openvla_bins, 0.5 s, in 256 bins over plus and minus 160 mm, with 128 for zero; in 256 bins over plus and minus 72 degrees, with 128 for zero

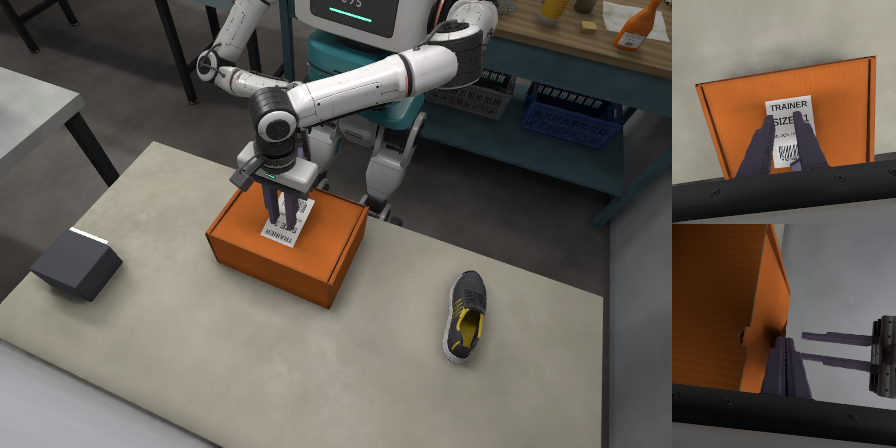R -83 -65 851, 3 93 -37, -5 -37 -93, 0. L -105 -10 778, -5 57 82, -92 -35 19, 27. Base. Camera 835, 4 -55 -83

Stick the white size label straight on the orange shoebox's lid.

129 130 134 128 129 128 28 121 148 159 128 128 128 53 128 128 128
